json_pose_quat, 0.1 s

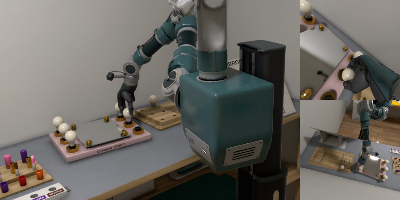R 93 -679 90, -6 24 -97, 21 -94 -25, 36, tips 15 20 124, 24 72 126, 6 71 125, -10 42 56, -22 42 51. Base. Camera 510 845 677, -31 -90 -32, -94 34 -7
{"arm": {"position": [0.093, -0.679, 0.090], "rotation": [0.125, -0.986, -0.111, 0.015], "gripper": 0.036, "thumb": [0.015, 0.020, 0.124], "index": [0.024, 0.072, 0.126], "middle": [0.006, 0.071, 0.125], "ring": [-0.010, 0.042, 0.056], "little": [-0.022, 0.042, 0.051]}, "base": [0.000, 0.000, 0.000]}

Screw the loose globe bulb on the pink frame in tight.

{"arm": {"position": [0.094, -0.680, 0.091], "rotation": [0.126, -0.985, 0.116, -0.014], "gripper": 0.022, "thumb": [0.017, 0.037, 0.121], "index": [0.022, 0.061, 0.123], "middle": [0.006, 0.063, 0.123], "ring": [-0.011, 0.043, 0.056]}}
